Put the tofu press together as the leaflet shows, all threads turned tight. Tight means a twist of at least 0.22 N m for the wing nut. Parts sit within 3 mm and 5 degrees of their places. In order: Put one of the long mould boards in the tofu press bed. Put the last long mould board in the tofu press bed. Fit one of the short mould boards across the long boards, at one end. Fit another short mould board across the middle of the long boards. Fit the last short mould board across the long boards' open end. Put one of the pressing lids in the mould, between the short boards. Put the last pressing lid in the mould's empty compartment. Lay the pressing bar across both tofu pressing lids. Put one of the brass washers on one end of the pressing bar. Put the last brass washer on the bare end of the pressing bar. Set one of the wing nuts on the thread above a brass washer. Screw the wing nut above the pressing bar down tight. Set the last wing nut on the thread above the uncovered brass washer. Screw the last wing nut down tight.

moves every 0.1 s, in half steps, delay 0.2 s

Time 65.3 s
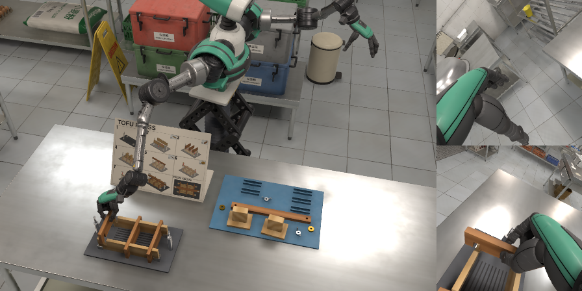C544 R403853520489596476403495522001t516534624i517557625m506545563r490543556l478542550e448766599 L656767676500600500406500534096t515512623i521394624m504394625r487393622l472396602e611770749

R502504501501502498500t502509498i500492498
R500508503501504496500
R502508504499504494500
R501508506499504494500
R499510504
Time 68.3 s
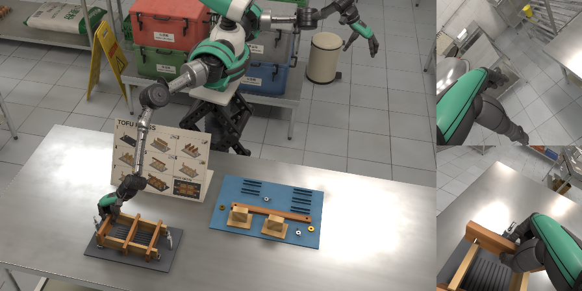C544 R403858521492597477403498525002t516532624i517555624m506545563r490544556l478542550e448771599 L656767676500600500406500534096t515512623i521394624m504394625r487393622l472396602e611770749

hold
R500498500503498500500
hold
R501498498503496500500
R501498498503496500500
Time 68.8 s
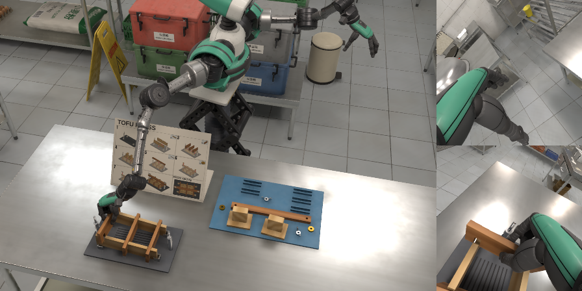C544 R403858521492597478403497524002t516533625i517555624m506545563r490544556l478542550e448771598 L656767676500600500406500534096t515512623i521394624m504394625r487393622l472396602e611770749

R501498498503496500500
R500498500503496500500t502510497
R498496499503496500500
R498496499503496500500
hold
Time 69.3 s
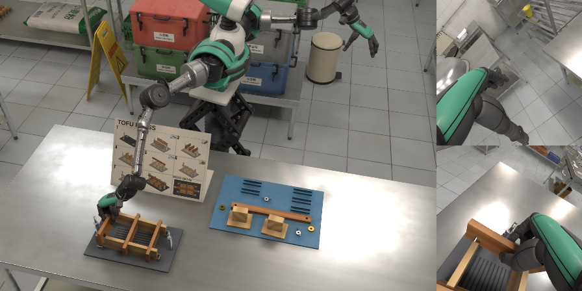C544 R403858521493598480402497520002t517533625i517555624m506545563r490544556l478542550e449771598 L656767676500600500406500534096t515512623i521394624m504394625r487393622l472396602e611770749

hold
R500498500501498498500
R500498500501496498500
R500498500501494498500
R502498501503494500500
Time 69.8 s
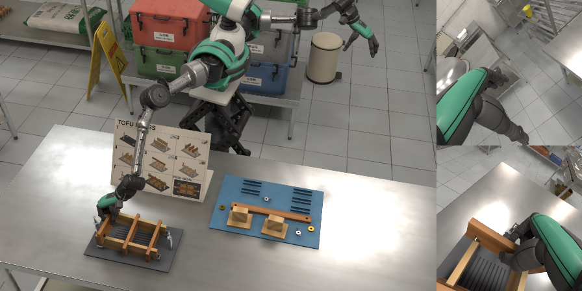C544 R403858521494598482402498518002t517533625i517555624m506545563r490544556l478542550e449771598 L656767676500600500406500534096t515512623i521394624m504394625r487393622l472396602e611770749

R500498500503494500500
R500498500503496500500
R500504500501496498500
R502510501
R502518501
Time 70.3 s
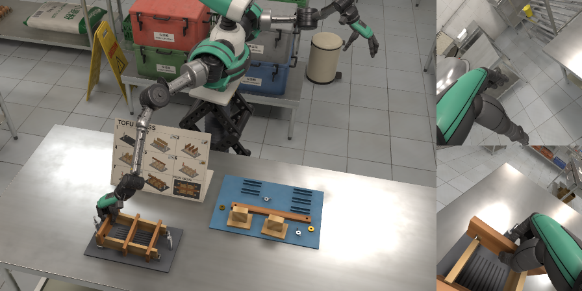C544 R403859521496599483401498513002t518533625i517556625m506545563r490544556l478542550e448771598 L656767676500600500406500534096t515512623i521394624m504394625r487393622l472396602e611770749

R502522501
R500530500
R500534500
R502540501
R503552500t498511497m500500502
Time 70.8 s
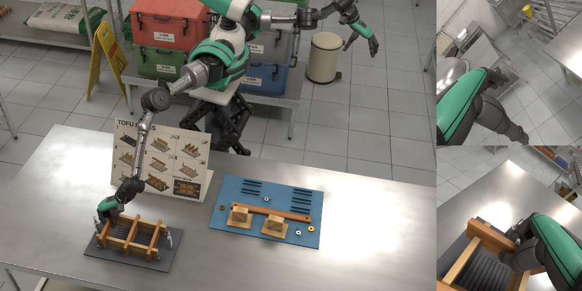C544 R402864521495598483401498513003t518532625i517554624m507546560r490544556l478542550e450775597 L657767677500600500406500534096t515512623i521394624m504394625r487393622l472396602e611770749

R504562498e510546498
R505572497e503558505
R493512489501500498500i500496499e498500499
hold
Rt498513496
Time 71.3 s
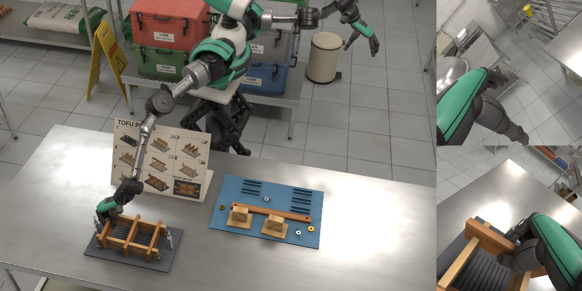C544 R402864521498599486401500512004t518529625i517552623m507545559r490543555l478542550e451780596 L657768678500600500406500534096t515512623i521394624m504394625r487393622l472396602e611770749

Rt500510497i501492497
Rt504510497
R500490503
R500486500
R498480499
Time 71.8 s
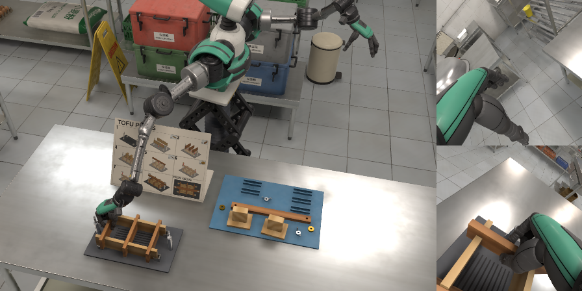C544 R401865520496599484401498512003t515531625i516554624m507546562r490544556l478542550e451779596 L657767677500600500406500534096t515512623i521394624m504394625r487393622l472396602e611770749

R498472499
R500468500
R499468502
R499474502
R500484500
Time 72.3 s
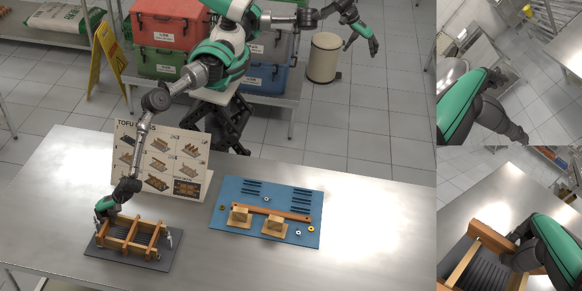C544 R401859520496599485401498513004t516531625i517553624m507546562r490544556l478542550e449774598 L656767677500600500406500534096t515512623i521394624m504394625r487393622l472396602e611770749

R500494500
hold
hold
R502502501501500498500t503510498
R503506503501498496500
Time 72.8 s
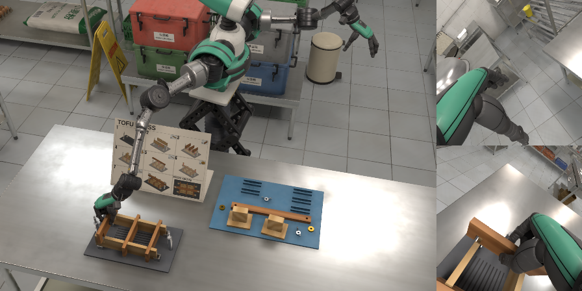C544 R401857520496599485401498513004t516531625i516554624m507546562r490544556l478542550e448773598 L656767676500600500406500534096t515512623i521394624m504394625r487393622l472396602e611770749

R505508504502498494500
R505508504502498494500
R503510503
R502512501501500498500
R502518501
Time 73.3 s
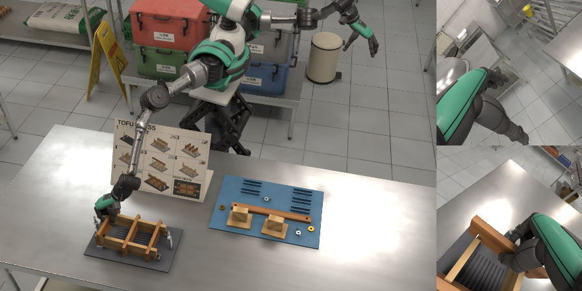C544 R402860521500599486401502511003t517531625i516554624m507545563r490544556l478542550e448774599 L656767676500600500406500534096t515512623i521394624m504394625r487393622l472396602e611770749

R500524500
R500530500
R500534500
R503540500e508540496
R503546497e508550499
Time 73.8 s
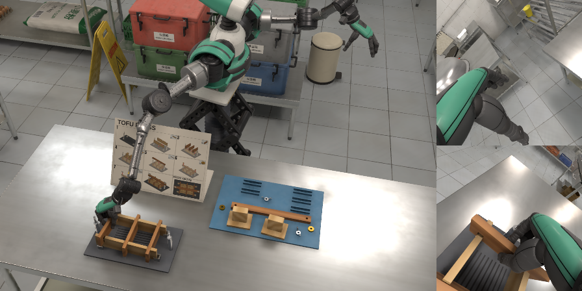C544 R402866521500599486401502511004t520530625i517553624m507546562r490544556l478542550e450779597 L657767677500600500406500534096t515512623i521394624m504394625r487393622l472396602e611770749

R503546497
R503542497t498510497
R504534498t497512496i501495498l500500501
hold
hold
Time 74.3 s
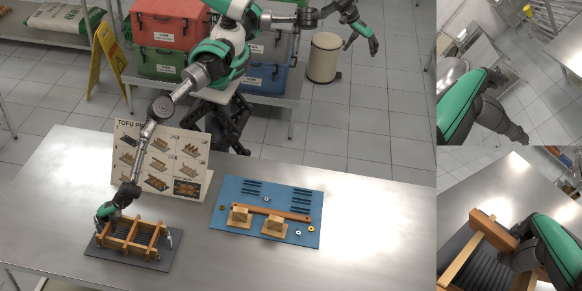C544 R401871521500599488401501511004t520531625i517552624m507546562r490544556l478542550e453787596 L657767678500600500406500534096t515512623i521394624m504394625r487393622l472396602e611770749

Rt496512497
R504528495
R504518495e486504511
R501506496494502501500e481502518
R501494496e478498518
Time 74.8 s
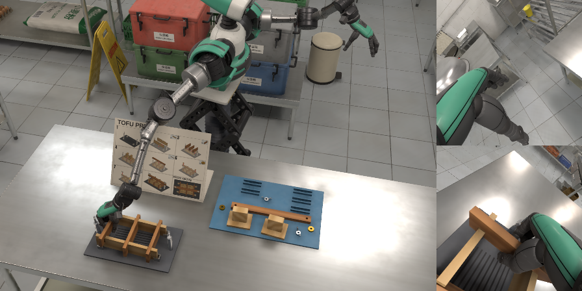C544 R402871522500599490401501510003t520531625i517552624m507547562r490544556l478541550e453788596 L657767677500600500406500534096t515512623i521394624m504394625r487393622l472396602e611770749

R500480497497500500500e481492518
R499470502499500502500
R496466505
R497478503
hold
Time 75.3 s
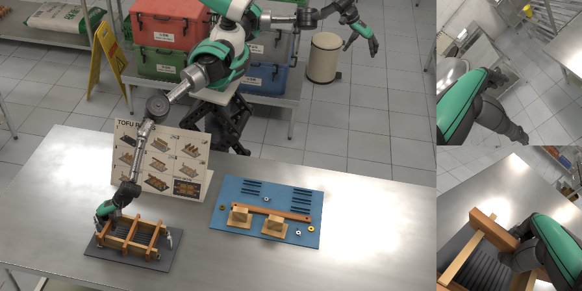C544 R402867521499599489401501511003t519532625i517553624m506547563r490544556l478542551e448785600 L656767676500600500406500534096t515512623i521394624m504394625r487393622l472396602e611770749

hold
R500500500
hold
hold
R500500500500496497500
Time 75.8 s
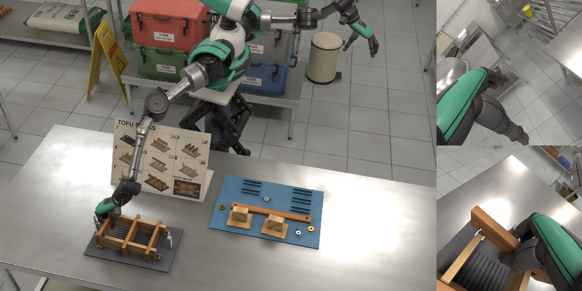C544 R401866521500599489401501511003t519532625i517553624m506547563r490544556l478542551e448785600 L656767676500600500406500534096t515512623i521394624m504394625r487393622l472396602e611770749

R500500500498494493500
R500502500496494492500
R502502501495494491500
R502500501495492491500
R499500502495492491500
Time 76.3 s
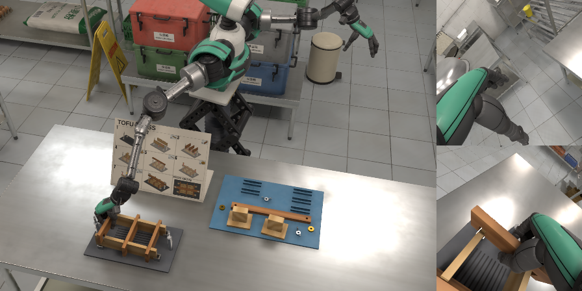C544 R402866521505599487400506507003t519532625i517553624m506547563r490544556l478542551e446785602 L656767676500600500406500534096t515512623i521394624m504394625r487393622l472396602e611770749

R500500500496492492500
R500502500496494492500
R502500501496494492500
R499500502496494492500
R499500502498496493500
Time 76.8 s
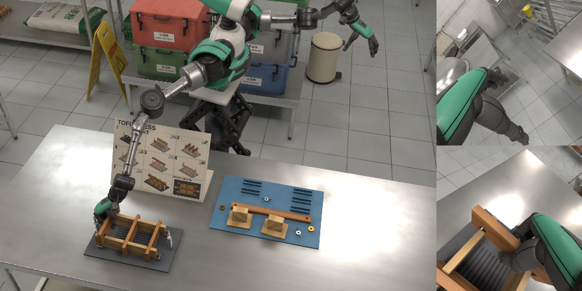C544 R402867521514598484401514500003t519532625i517553624m506547563r490544556l478542551e443785605 L656767676500600500406500534096t515512623i521394624m504394625r487393622l472396602e611770749

hold
hold
R502494501
R502490501
R499490502
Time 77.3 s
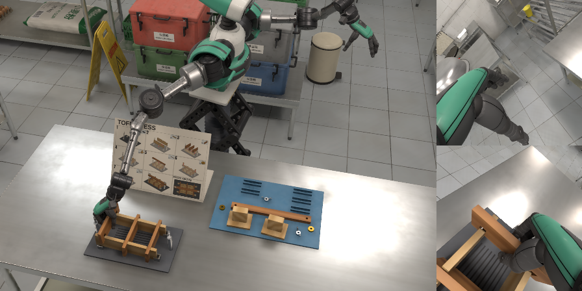C544 R402867521517597484401517498003t519532625i517553624m506547563r490544556l478542551e443785606 L656767676500600500406500534096t515512623i521394624m504394625r487393622l472396602e611770749

Rt498510497i501494498
hold
hold
R510500498500498500500
R519502495502496501500
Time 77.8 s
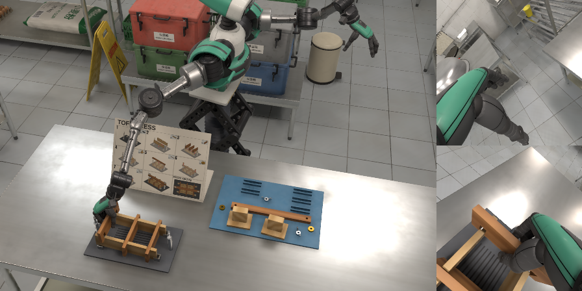C544 R402866522517597484401517498003t519532624i517553624m506547563r490544556l478542551e442784607 L656767676500600500406500534096t515512623i521394624m504394625r487393622l472396602e611770749

R526506493
R529510493
R532512492
R532512492
R529510493
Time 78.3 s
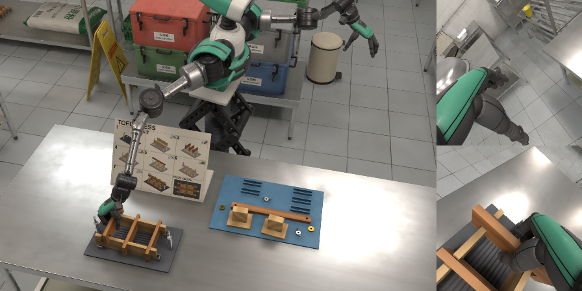C544 R408868520517597485401516497003t519532624i517553624m506547563r490544556l478542551e443785606 L656767676500600500406500534096t515512623i521394624m504394625r487393622l472396602e611770749

R528508494
R527504496
R523502498
R515500497
R513500497
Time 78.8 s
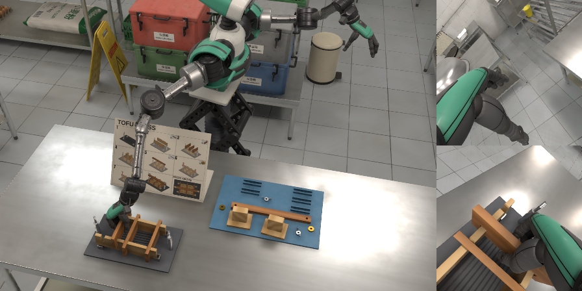C544 R415870518517597485401516497003t519532624i517553624m506547563r490544556l478542551e444785604 L656767676500600500406500534096t515512623i521394624m504394625r487393622l472396602e611770749

R510498498
R510498498
R507498498
hold
hold
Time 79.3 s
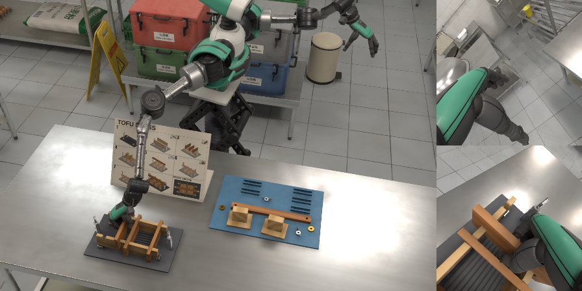C544 R418870518517597485401516497002t519532624i517553624m506547563r490544556l478542551e445785604 L656767676500600500406500534096t515512623i521394624m504394625r487393622l472396602e611770749

hold
hold
R503498500
R504500498498500499500
hold
R501500498
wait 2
